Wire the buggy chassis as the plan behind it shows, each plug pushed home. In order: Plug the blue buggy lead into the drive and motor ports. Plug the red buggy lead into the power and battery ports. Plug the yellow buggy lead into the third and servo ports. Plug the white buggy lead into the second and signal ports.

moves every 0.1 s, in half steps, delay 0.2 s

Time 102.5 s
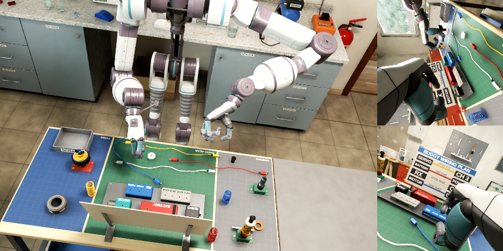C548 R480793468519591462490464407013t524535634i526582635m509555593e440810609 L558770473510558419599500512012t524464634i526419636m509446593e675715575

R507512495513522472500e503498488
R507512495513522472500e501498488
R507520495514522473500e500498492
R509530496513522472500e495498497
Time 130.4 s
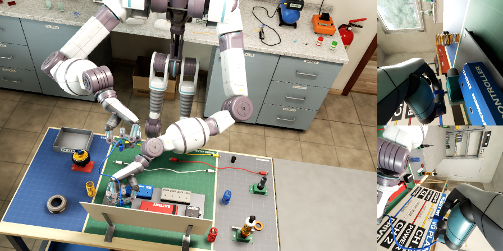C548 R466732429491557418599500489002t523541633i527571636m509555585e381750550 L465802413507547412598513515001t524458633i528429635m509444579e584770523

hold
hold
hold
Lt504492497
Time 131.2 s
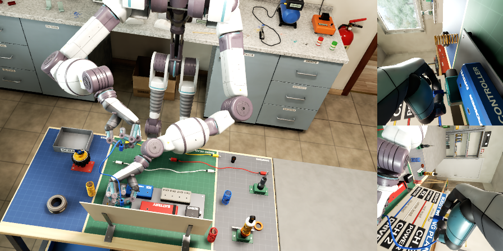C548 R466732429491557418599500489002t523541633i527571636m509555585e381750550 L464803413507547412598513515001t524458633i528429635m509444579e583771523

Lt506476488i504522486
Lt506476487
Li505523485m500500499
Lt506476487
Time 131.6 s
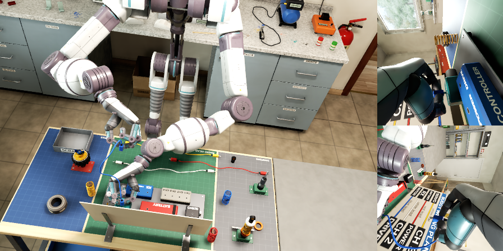C548 R467732429491557418599500489002t523541633i527571636m509555585e381750550 L465803414507547412598513515001t523457633i527429635m509444580e583771523

hold
L500508498
L500512498
L500518498
L500524498
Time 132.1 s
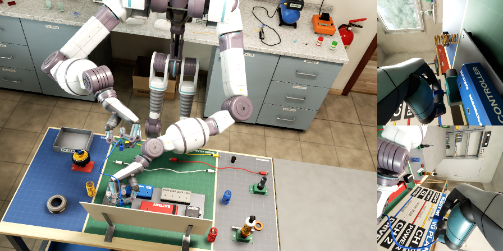C548 R466732429491557418599500489002t523541633i527571636m509555585e381750550 L465803413507547412598513514001t523457633i527429635m509444579e583771523

L500528498
L500532498
L500526498
L500520498t505476487
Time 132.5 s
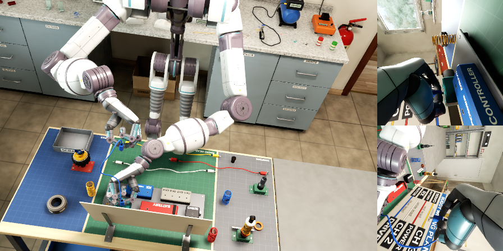C548 R467732430491557418599500489002t523541633i527571636m509555585e381750550 L465806414507547412598513515001t523457633i527429635m509444579e583772524

hold
hold
hold
L500510500
L500502500t504482491i504518490e505494495
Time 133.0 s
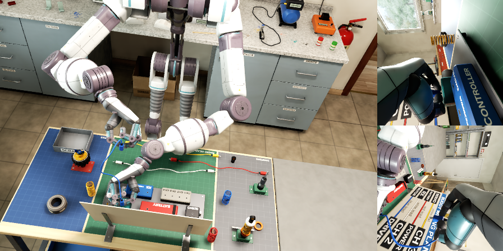C548 R467732430491557418599500489002t523541633i527571636m509555585e381750550 L465806414506547412598514514000t522457633i527428635m509444579e582773525

Lt501494497i501507497
L500502500t500501500i500500499
Li500499500
L500502500t500501500i500499500
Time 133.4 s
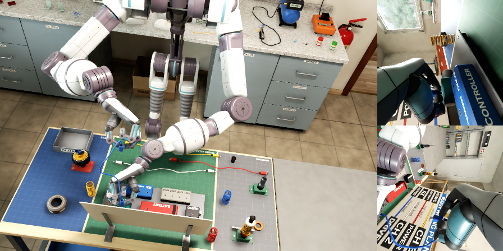C548 R466732429491557418599500489002t523541633i527571636m509555585e381751550 L465806414507548412598513515000t522457633i527428636m509444579e583772524

R500502500 Lt500501500i500499500
Lt501503500i500497500
Lt501507501i499492499m500501504
Lt502506500i499494499m500500507
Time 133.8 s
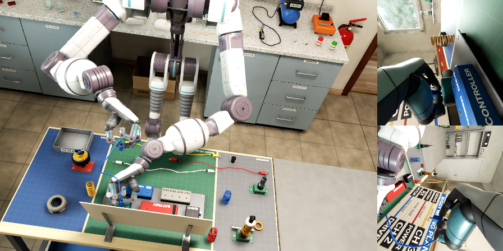C548 R466732429491557418599500489002t523541633i527571636m509555585e381750550 L465806414507547412598513515004t522459633i527426636m509444579e583772524

Lm500500507
L500500500m500500507
L502482500500500502500t502501501m500501506
L502464498499500504500m500501505
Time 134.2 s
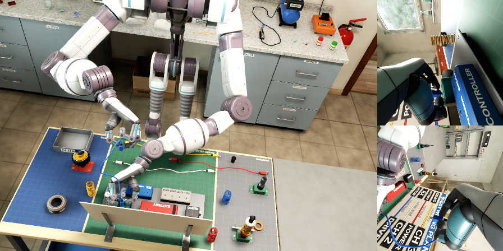C548 R466732429491557418599500489002t523541633i527571636m509555585e381750550 L465806414507547412598513515012t523465633i526420635m509445585e583772524

L504462499t500499500
L504476501500500502500t500498500m500500502
L502490500
Lt500499500
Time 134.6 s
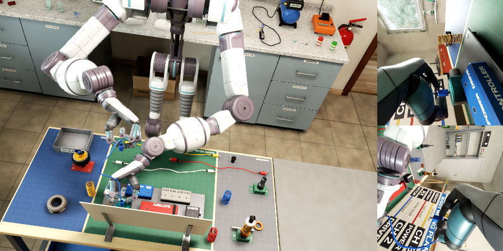C548 R466732429491557418599500490002t523541633i527571636m509555585e381750550 L465800414506547412598515514012t525465633i526420635m509446592e585770523

hold
Li500501500
L500502500t499496500i500504500
hold
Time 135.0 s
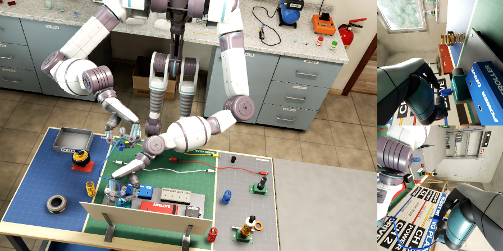C548 R466732429491557418599500489002t523541633i527571636m509555585e381750550 L465798414506547412598515515011t525464633i526420635m509446593e585770523

Li501504500
Lt500497500i500504500
Li500504501
Lt500497500i500504501
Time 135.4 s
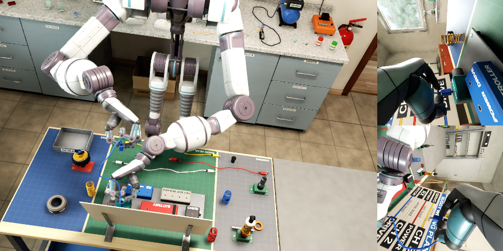C548 R466732429491557418599500489002t523541633i527571636m509555585e381750550 L465798414506547412598515515004t524460633i527425635m509446593e585770523

Lt500496500i500505500
Lt500496500i501506500
Lt500496500i500500499
Lt501494497i501507496m500500498
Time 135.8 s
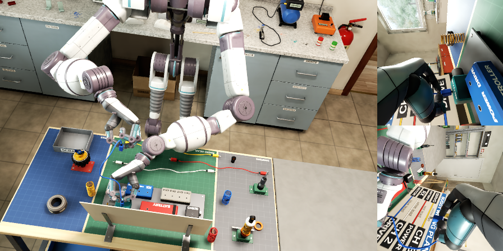C548 R466732429491557418599500489002t523541633i527571636m509555585e381750550 L465798414506547412598515514000t524456634i527429636m509446593e585770523

Lt502487493i503514492m500501496
Lt502485492i503517491
L500508498t503483491i504518490m500500496
L500516498t503480488i501521487m500500496
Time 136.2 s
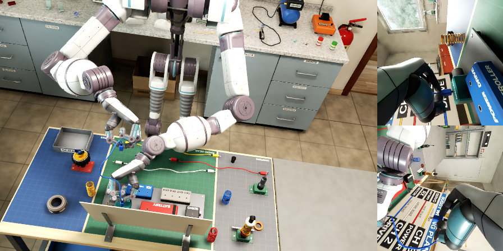C548 R466732429491557418599500489002t523541633i527571636m509555585e381750550 L465798414506547412598516514000t524456634i528429636m509446590e585770523

L503522497t505478486i501523485m500500496
L502524498t506476485i505525484m500500496
L502530498t506475484i505526482m500500496
L502534498m500500496
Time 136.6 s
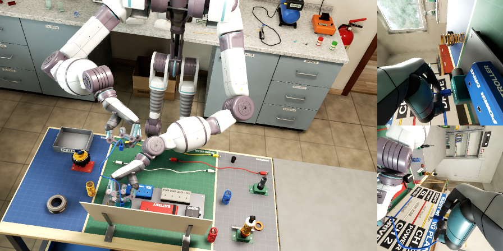C548 R467732430491557418599500489002t523541633i527571636m509555585e381750550 L465799413505546412598516514000t521455634i527429637m509446584e585770523

Lm500500497
hold
Lm500498498
hold
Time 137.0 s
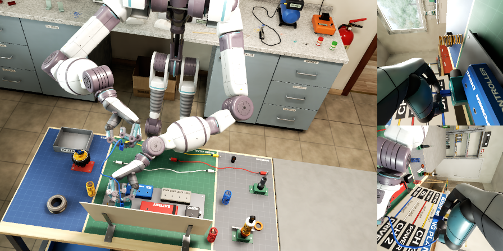C548 R467732430491557418599500489002t523541633i527571636m509555585e381750550 L465800414505546412598516514000t520455634i527429637m509446580e584771524

hold
Rt500503498i500497498 L503514497t507476486i505525484
Rt500504498i501496498m500500499 L500504500t507479487i505523485
Rm500500498 L498502500t506485491i503516489m500501503
Rm500500497 Lt505497497i501503496m500500507
Rm500500497 L500504502t503506499i498493498m500501512
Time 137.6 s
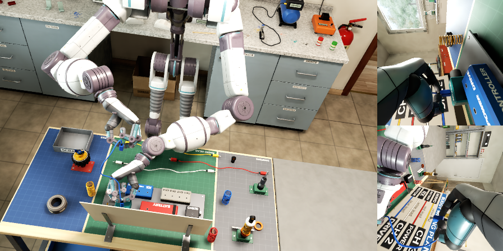C548 R467733430491557418599500489002t523541633i527571636m509555584e381751550 L465800414505547412598516514000t520455634i527429637m509444579e585771524

Lt502507500i495491499m500501510
Lt501507500i497491500m500500506
Li499497500
Lt500501500m500500501
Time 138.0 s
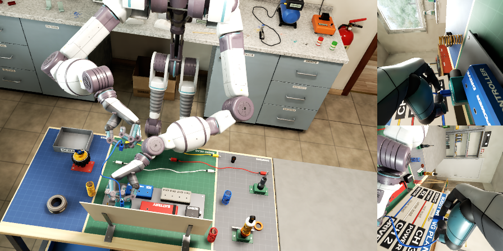C548 R466732429491557418599500489002t523541633i527571636m509555581e381750550 L464800414506547412598515514007t524461633i527422635m509446591e585771524

L499502504t500499500
L497496522
L494486546
L491468568e522506511
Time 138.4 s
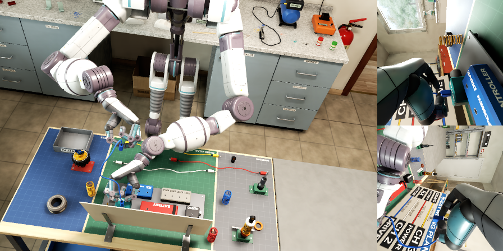C548 R466732429491557418599500489002t523541633i527571636m509555581e381750550 L464800415506547412598515515009t524463633i526421635m509446593e585771524

L490452578503500503500t500503500i500498500
L508460574512496509500
L529486560521490517500t500502500
L546510543526486522500
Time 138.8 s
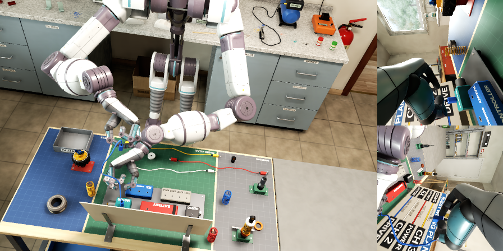C548 R466732429491557418599500490002t523541633i527571636m509555581e381750550 L463793427505547412598516514009t524463633i526420635m509446593e589772526

L551522530527486525500
L552526524527486525500
L552526524527486525500
L551524526527486525500
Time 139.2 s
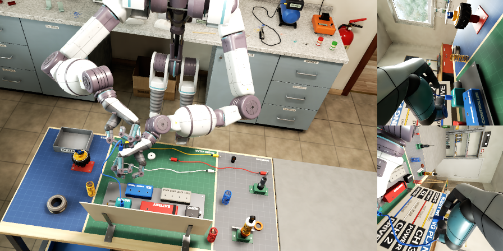C548 R466732429492557418599500490002t523541633i527571636m509555581e381750550 L471794437504562422593527526012t524465633i526419635m509446593e596776533

R500506500 L551522528527486525500
R502528500500504500500 L551520530528486523500e541508536
R505554503498508498500 L549518530528486523500e541506536
R509584506498510498500t501504499i500495498m500501499 L549516530527484525500e538508539
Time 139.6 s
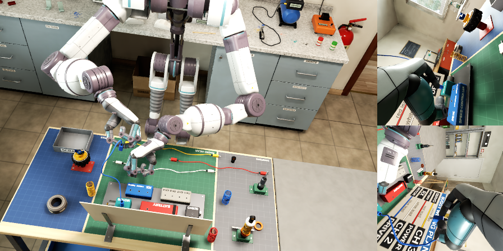C548 R466732429492557418599500490002t523541633i527571636m509555581e381750550 L481799444498577436584536541012t524465633i526419635m509446593e604780542

R509604506497512497500i500496498 L548514533527484525500e535510543
R511612507497514497500i501495498 L548510533528484523500
R512614509497514495500 L547508535528484523500
R513614507495514495500t501505498i501495497m500500499 L547506535528484523500
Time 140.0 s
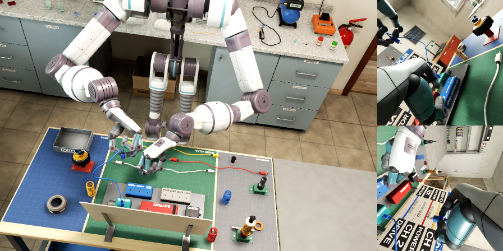C548 R467748430487557419598498483002t523541633i527571636m509556580e383760556 L491803451490587452571540557012t524465633i526419635m509446593e613782550

R511616507495514497500t501506498i501494497e543576553 L547506537528484523500
R511614507497514497500i501493496 L545502537528482523500
R511612507497514497500t501507497i501492496 L544500541528482523500
R507602506497512497500t502508497 L544498541528482521500
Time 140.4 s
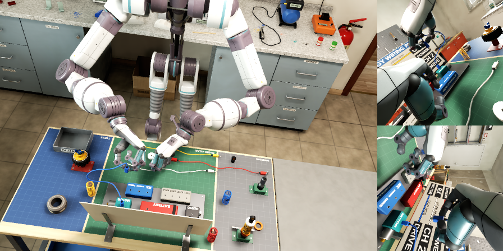C548 R469771431480555419596494473002t523541633i527571636m509556579e390774567 L500804459479593468557538573012t524465633i526419635m509446593e621783559

R505590505498510500500 L542496540528484521500
R503572503t501507497i501493496 L540494542526484520500
R502556500t501506498i501494497 L542494542528482521500
R500530500t501503499i501496498 L539490544528482521500
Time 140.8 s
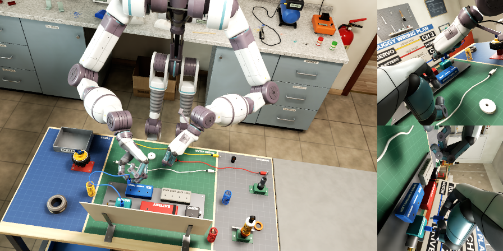C548 R471793432475555420593492465002t523542633i527571636m509556579e399786576 L509803468467593484541530586012t524465633i526419635m509446593e628783569

L537488545528482521500
R500500500 L536490547529482519500
L534498547529482519500
L530526540525484516500
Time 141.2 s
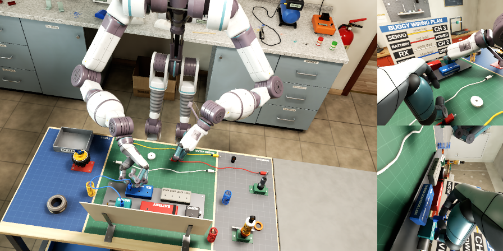C548 R471800432474554420593492464002t524541633i527571636m509556579e401788578 L518801480453588498524515596012t524465633i526419635m509446593e636782581

L524560530520488513500e516500549
L512576517511494507500
L505570505
L498542500500500500500
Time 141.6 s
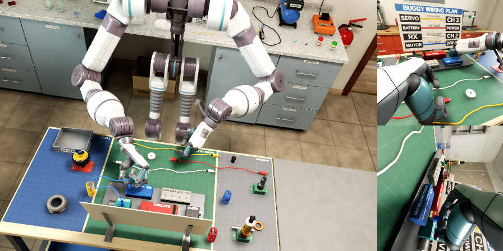C548 R471801432474554420593492464002t524541633i527571636m509556579e401788578 L523806487444583506513501599012t524465633i526419635m509446593e639782589

hold
hold
L502500500
hold
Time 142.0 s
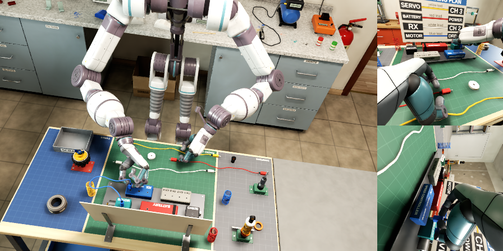C548 R471800432474554420593492464002t524541633i527571636m509556579e401788578 L523815488443582507512500599012t524465633i526419635m509446593e638783592

hold
R498508500501500494500
R498514502503500488500
R498514502
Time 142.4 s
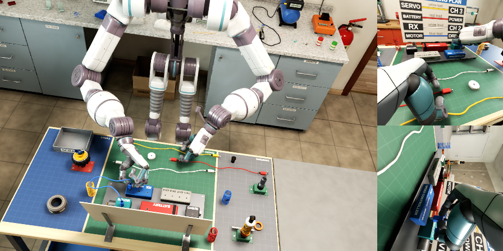C548 R471800432474554420593492464002t524541633i527571636m509556579e401788578 L523815488443582507512500599012t524465633i526419635m509446593e638783593

R500508500
R500508500
R500510500
R500510500
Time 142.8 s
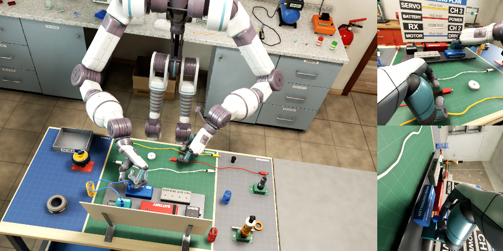C548 R471803432476556421592488464002t524541633i527571636m509556579e400788579 L523815488443582507512500599012t524465633i526419635m509446593e638783593

R500510500
R500508500502500500500t501504499i501495497
Rt501505499i501494497
Rt501506498i501493497
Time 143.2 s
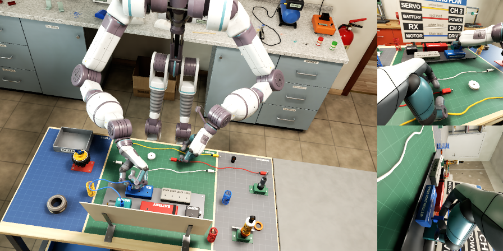C548 R471804432477556421592488464002t523541632i527571636m509556579e400788579 L523815488443582507512500599012t524465633i526419635m509446593e638783593

Rt501507498i501493496
R498504500i502492496
Rt502510496i502489494
Rt503517492i503482489m500499501
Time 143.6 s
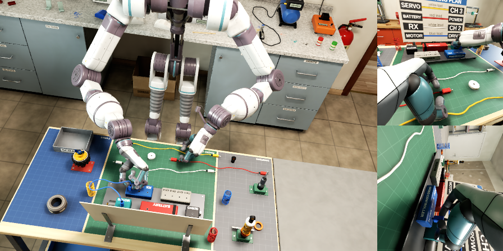C548 R471804433476557421592488464002t523542632i527571636m509556579e400788579 L523815488443582507512500599012t524465633i526419635m509446593e638783593

Rt504523488i504477485
Ri504477484
Rt504524488i503476484m500501499
hold
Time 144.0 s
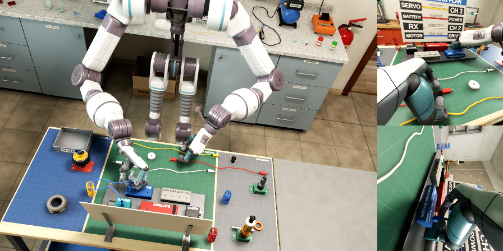C548 R471805433476557421592488464000t523543632i529571636m509555580e400788579 L523815488443582507512500599012t524465633i526419635m509446593e638783593

hold
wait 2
R498508498
R498514498
R498518500
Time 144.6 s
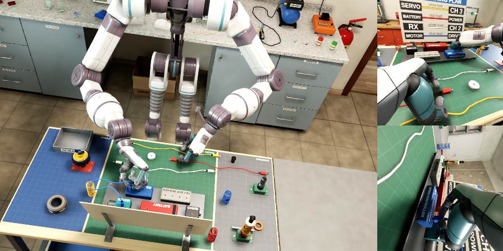C548 R471805433477557421592488464000t522543633i528571636m509556579e400788579 L523815488443582507512500599012t524465633i526419635m509446593e638783593

R498522498
R498524498
R498526500
hold
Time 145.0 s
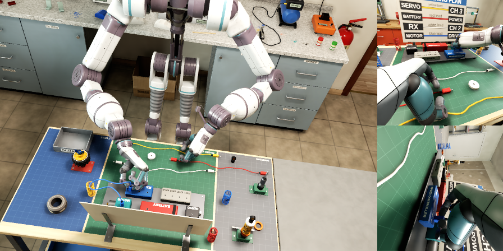C548 R471806433477557421592488464000t522543632i528571636m509556579e401789580 L523815488443582507512500599012t524465633i526419635m509446593e638783593

hold
L499500496
hold
R498518498t508521489i505476485
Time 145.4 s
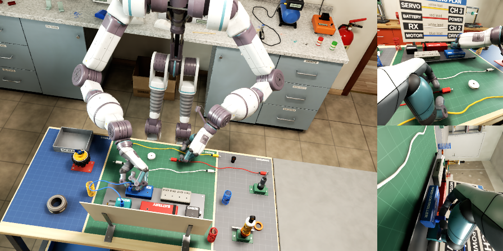C548 R471807433477557421592487464000t519544632i528571636m509556579e401789580 L523815488443582507512500599012t524465633i526419635m509446593e638783593

R498510498t508518491i504480487m500500499
R498502500t506512495i503486492
R498500500t502504499i501495498
Rt500499500i500501500m500500501
hold
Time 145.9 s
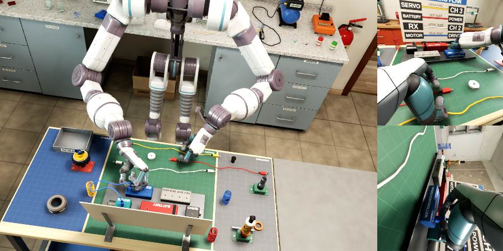C548 R471807433477557421592488464000t520543632i528571637m509556578e401789580 L523815488443582507512500599012t524465633i526419635m509446593e638783593

Rt500499500i500501500
Rt500499500
Rt500497500i500502500
Rt502493501i499507499m500499504
Rt503494500i498507498m500500507
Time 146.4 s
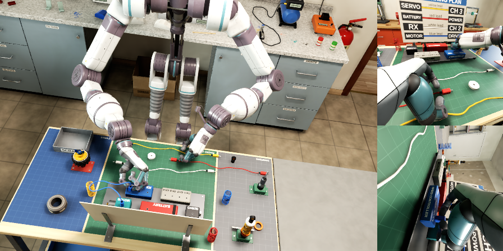C548 R471807433476557421592488464003t519541632i527573637m509556579e400789580 L523815488443582507512500599012t524465633i526419635m509446593e638783592

Rt504498501i499504499m500500507
R503500505t503501501i500500499m499500507 L498502500
R508494520i500499500m499499506 L490508491
R516482538t501501500i500499500m500499505e506516528 L479514483
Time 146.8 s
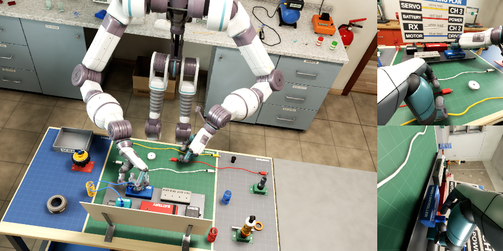C548 R471807433476557421592488464012t522536633i526580635m509556585e400789580 L523815488443582507512500599012t524465633i526419635m509446593e638783592

R522464556m500500502 L472518479
R525448569t501498500i500502500m500500502 L472518479
R510434574500498502500 L479520485
R492434578502494502500 L488522491
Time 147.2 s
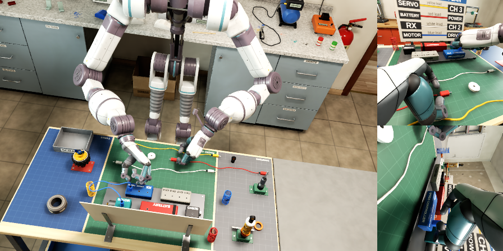C548 R474801442477557421593488464010t524537633i526579635m508555592e401792586 L519818484443582507512500599012t524465633i526419635m509446593e632787589

R470438579503490505500 L493524496500500500500
R451444579503486507500 L494522501
R439444578503486507500
R437446578505486507500e393418545
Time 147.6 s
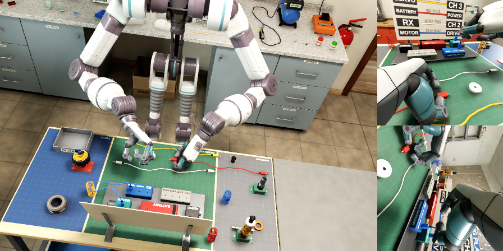C548 R472787458479557420595491469012t524535633i526581635m508554593e386784594 L516822482443582507513500599012t524465633i526419635m509446593e630788588

R438446576505484507500e397408548
R440448573504484509500e399400549
R447456562503488507500e414402544 L500502500
R458466548503492505500e434418536 Lt499501501
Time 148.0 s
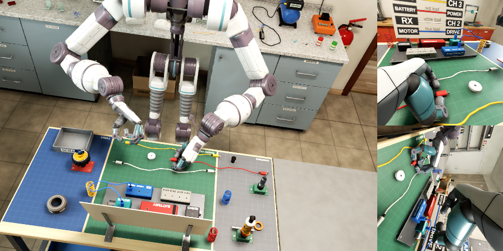C548 R461777472484557419597496478012t524535633i526581635m508554593e370771602 L516823483443582507513500599012t525464633i526419635m509446593e630788589

R475482527
R492494508502498500500
hold
hold
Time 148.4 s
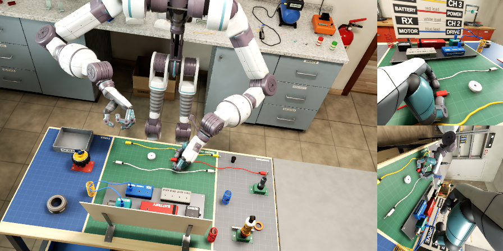C548 R452770483487557419599500484013t524535633i526581635m508554593e356755609 L516823483443582507513500599012t524464633i526419635m509446593e630788589

hold
hold
Lt499497500i500503500
Lt499496500i500504500
Li500504500
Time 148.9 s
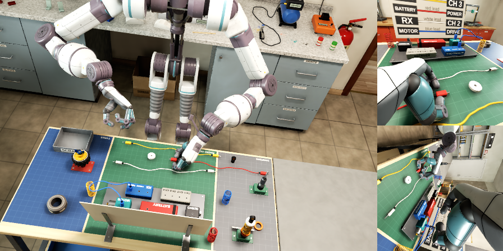C548 R452770483487558419599500484012t524535633i526581635m508554593e356755609 L516823483443582507513500599011t525464633i526419635m509446593e630788589

Li501504500
Li500504500
Lt499498500i500504500
Lt499497500i500504500
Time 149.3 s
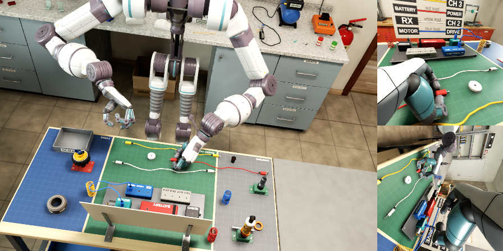C548 R452770483487558419599500484012t524535633i526581635m508554593e356755609 L516823483443582507513500599006t525461633i527424635m509446593e630788589

Lt500496500i501504500
Lt500501500i500499500
Lt500499499i500501499m500500499
Lt500498499i500503499m500501496
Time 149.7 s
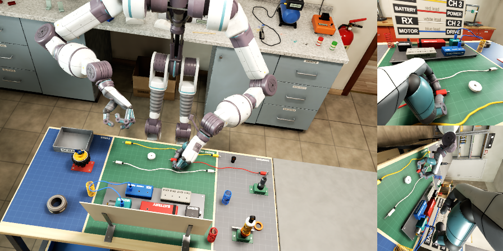C548 R452770483487558419599500484012t524535633i526581635m508554593e356755609 L516823483443582507513500599002t525459633i527428635m509446593e630788589

L500502500
Lt500497499m500500496
Lt500496499i501503499m500500496
Lm500500496
